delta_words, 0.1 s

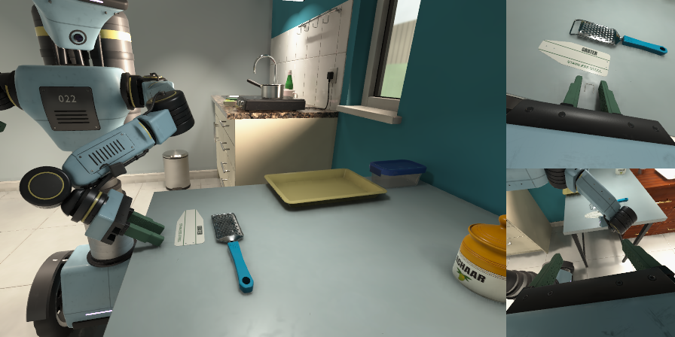R -536 99 484, 84 53 14, 23 -10 -97, 110. L -197 313 452, 76 60 24, 30 0 -95, 32. Camera 328, 1 34 94, 100 -2 0

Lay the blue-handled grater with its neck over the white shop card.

L right 4 up 12 near 1 cw 1 tipleft 1
